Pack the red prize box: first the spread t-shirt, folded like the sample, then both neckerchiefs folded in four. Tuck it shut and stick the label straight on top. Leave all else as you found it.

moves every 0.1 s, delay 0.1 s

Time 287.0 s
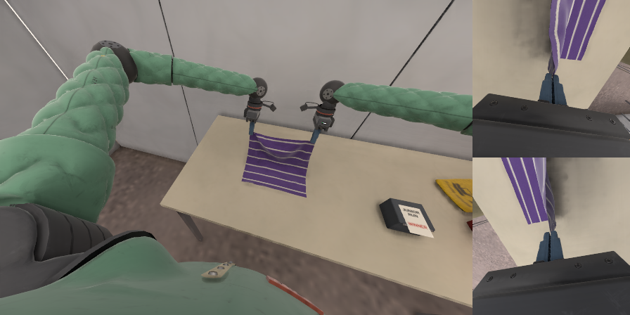C549 R588629384493597478529523593001e666549296 L519635405493597478472476407002e406544380 E517549

R504518515508500498500e494511508 L504518515508500497500
R504516514508500498500e494510508 L505515514508500498500
R504514511507500497500 L504514512507500498500
R503510508505500498500 L502510509505500498500
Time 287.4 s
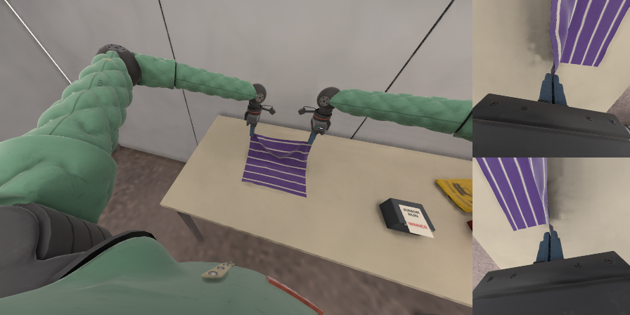C549 R591637392497599489529511595001e665551297 L521643413497599489471489405002e408546381 E517549

R501506506504500499500 L501506505504500499500
R500502503 L500502502
hold
hold
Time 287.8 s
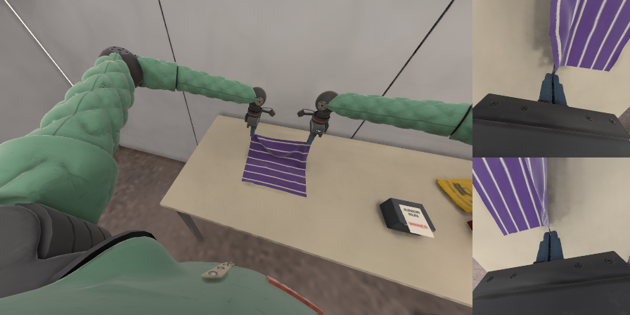C549 R592641395499600495529505595001e664552297 L522647416498600495470495405002e409548381 E517549

L500499499
hold
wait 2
R499497496503500499500e498500503 L499497496503500499500e503499501
R499496493506500498500e500498500 L499496493505500498500
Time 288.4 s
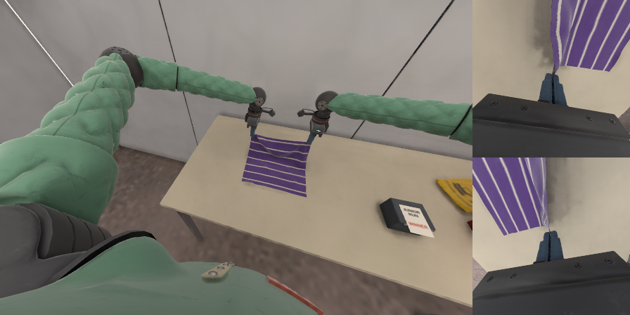C549 R592641395499600495529505595001e664552297 L522647416498600495470495405002e409548381 E517549

R498495490509500498500 L498494490508500497500
R498495487511500497500 L497495488511500496500
R498493485513500496500 L498492487514500496500
R498493484514500495500 L497492486514500496500
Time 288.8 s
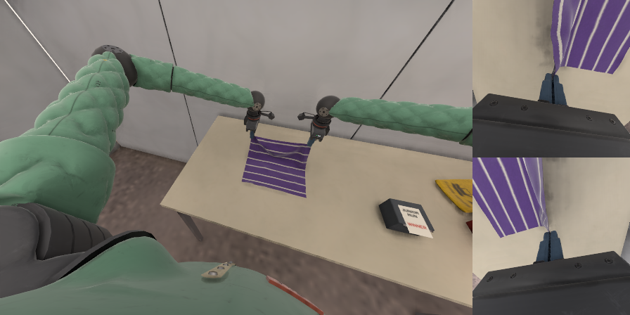C549 R591641391502600508529492595001e668551292 L521647413503600507470508405002e404546380 E517549

R497495483514500496500 L497494484514500496500
R496497482513500496500 L497497483514500496500e494500498
R496501480511500496500e506504490 L497501482512500496500e496502499
R495505478510500497500e506505492 L496505481510500497500
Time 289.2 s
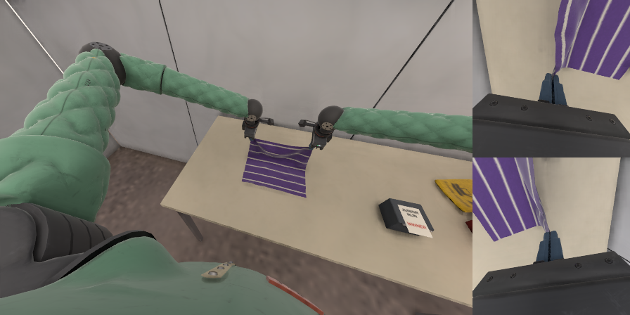C549 R590639384509596528528470591001e674550285 L520644407509595529472530409002e399544379 E517549

R495507478509500497500 L496506481509500497500
R495509478509500497500 L496507480508500497500
R495507478509500497500 L495506481509500498500
R495507477509500497500 L495506480509500498500
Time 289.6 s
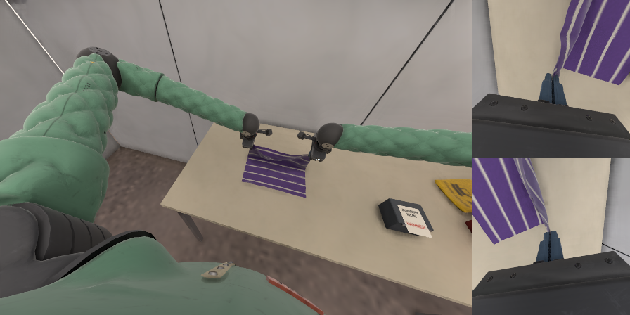C549 R589642376513591540527458587001e677554279 L519647400513591540473542413002e396548378 E517549

R495508478509500497500 L496507480509500497500
R495508479509500498500 L496508481509500497500
R495510480508500498500e502513495 L496509482507500498500e503515501
R496512482506500498500 L496510484506500498500e504513501
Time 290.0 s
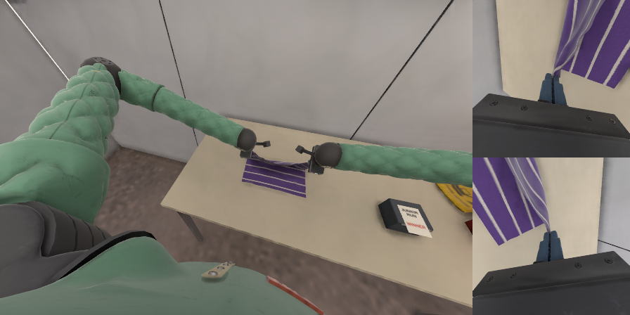C549 R586646366517583554525444579001e679560274 L517651390517583554476556421002e394554377 E517549

R495514482506500498500 L496511484506500498500
R495515481506500498500 L495512483506500498500
R495515480506500498500 L495512483507500498500
R495513481506500498500 L495512483507500498500
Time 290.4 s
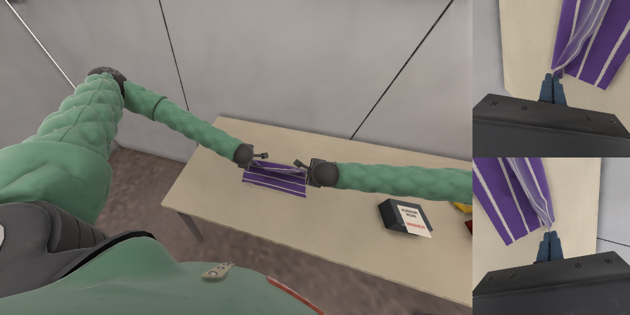C549 R585652359519578560523437574001e680567272 L516656385519578560477563426002e394561377 E517549

R495514482506500498500 L496512483506500498500
R495515482506500498500 L496512484506500498500e506518500
R495517483506500498500 L496514484506500498500e507516501
R496517484506500498500 L496514486505500499500e506517500
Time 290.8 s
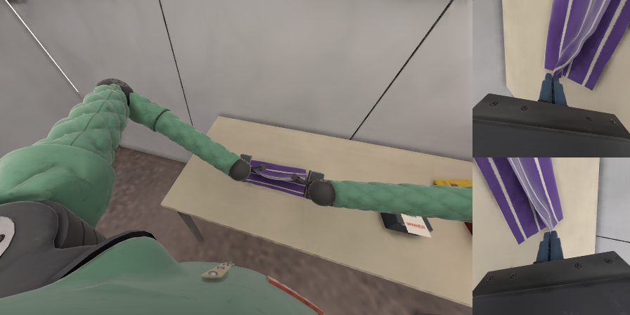C549 R583660350521571568521429568001e680575270 L514663377521570568479571433002e396569377 E517549

R496518485505500498500 L496514486504500499500e505518499
R496517487504500499500 L496513487504500498500e505518498
R496516490504500499500 L496514490504500499500e505516499
R497516492503500499500 L497513493503500499500e506513499
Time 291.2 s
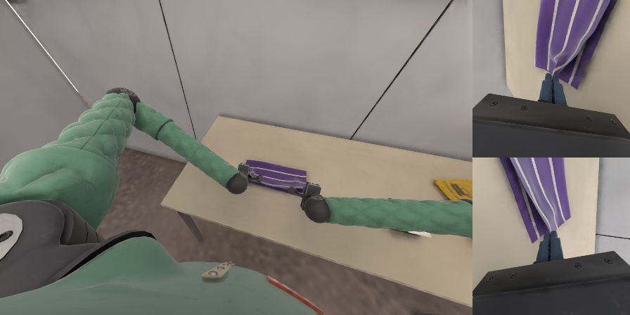C549 R581668344522565573519424562001e678583268 L512669371523565572481576438002e397577377 E517549

R498513495502500499500 L498510496502500499500e504511498
R499508497 L499507497502500500500e503509499
R499504498 Le503505500
L499500499
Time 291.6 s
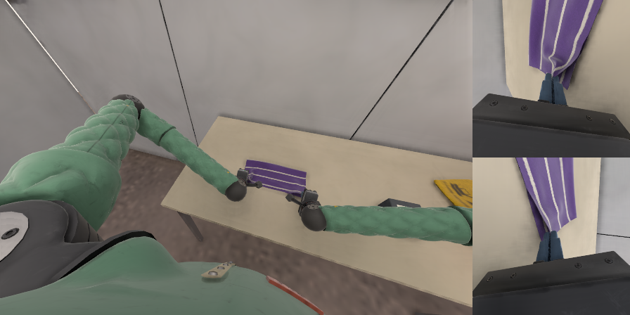C549 R581674342523562575518422559001e677588269 L512674369523562575482578441002e399582376 E517549

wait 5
L499499500
hold
hold
hold
R499496500 L499496501499500500500
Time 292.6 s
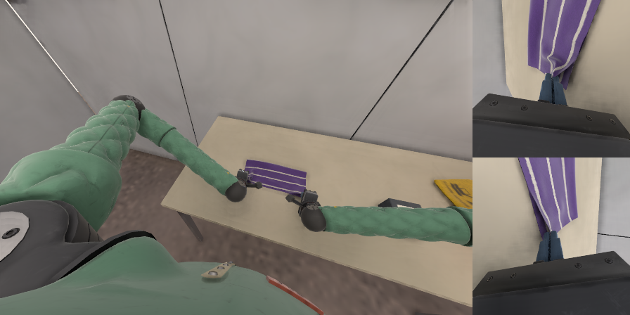C549 R580675342523562575518422559001e677588269 L512675369523562575481578441002e399582376 E517549

R500494501499500500500 L500492503
R500491502498500501500 L501488505498500500500
R500488504497500501500e501488505 L502485507497500501500
R500486505496500501500e501485506 L503480510496500501500e499480504
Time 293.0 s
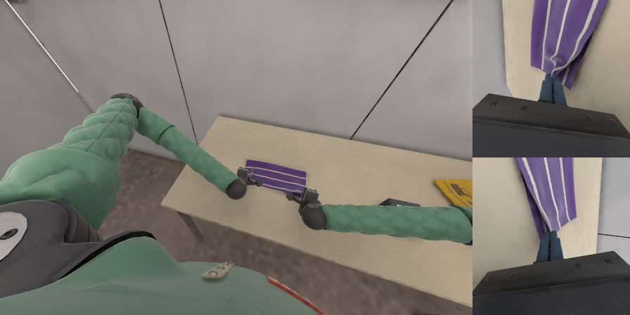C549 R581673343523564574519423561001e678587268 L512672371523564574481577439002e398580376 E517549

R500485505496500501500e501485505 L504479511496500501500e499478504
R501484508496500501500 L504481513495500501500e499480502
R501485510495500501500 L505483515495500501500e498482502
R502486511495500501500 L505485517496500501500e500481503
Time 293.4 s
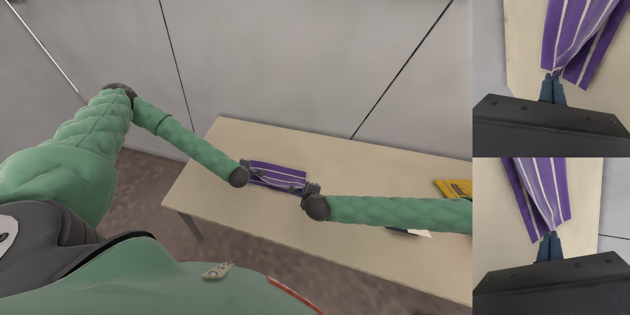C549 R581667345522568570520427565001e679580270 L514664376522569569480573434002e396571377 E517549

R502486511495500502500 L504486517496500502500e500484502
R501487510496500502500 L504488515496500502500e501486502
R501492506 L503492511
R499501497502500499500 L499502500501500499500
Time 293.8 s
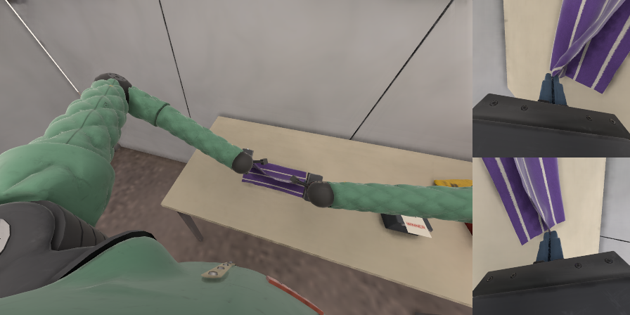C549 R582662350520574564522433570001e679574271 L516659383520574565478568430002e396564378 E517549

R496509490505500498500 L496511490505500498500
R495513486506500498500 L494516485507500498500
R496513486507500498500 L494516484507500498500
R496515487506500498500 L494518485506500498500e506520499
